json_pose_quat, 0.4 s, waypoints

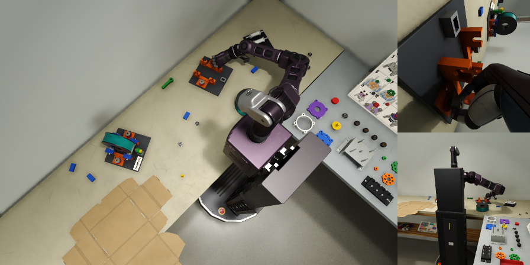R 506 -294 36, 70 4 -71, -6 100 0, 9, tips 12 24 104, 13 54 105, 6 37 55, -8 34 50, -18 33 45. Base. Camera -4 305 1305, 21 -20 -96, -70 -71 -1
{"arm": {"position": [0.506, -0.294, 0.036], "rotation": [0.381, -0.029, 0.924, 0.012], "gripper": 0.009, "thumb": [0.012, 0.024, 0.104], "index": [0.013, 0.054, 0.105], "middle": [0.006, 0.037, 0.055], "ring": [-0.008, 0.034, 0.050], "little": [-0.018, 0.033, 0.045]}, "base": [0.000, 0.000, 0.000]}

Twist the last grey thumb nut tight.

{"arm": {"position": [0.506, -0.293, 0.035], "rotation": [0.384, 0.041, 0.922, -0.020], "gripper": 0.000, "thumb": [0.017, 0.060, 0.086], "index": [0.020, 0.020, 0.086], "middle": [0.006, 0.038, 0.053], "ring": [-0.008, 0.035, 0.047], "little": [-0.018, 0.035, 0.043]}}
